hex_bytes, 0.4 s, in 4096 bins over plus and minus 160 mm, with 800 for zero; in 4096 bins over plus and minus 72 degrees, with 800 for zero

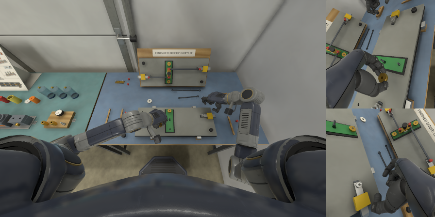R 279 582 342, 0 100 0, -70 0 71, 27, tips 16 18 107, 16 76 107, 7 44 74, -10 40 66, -21 39 59. L -16 578 228, 0 100 2, -73 1 -68, 17, tips 15 -30 124, 24 -61 125, 6 -63 125, -10 -43 56, -22 -41 51. Base. Head 0 60. Camera 691, 0 87 50, 100 0 0

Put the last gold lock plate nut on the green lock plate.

7F77F4804800800800B778008008008008008008008008008008008008008008009F66588F3802801669F8E800800800800800800800800800800800800800800800800800800800800
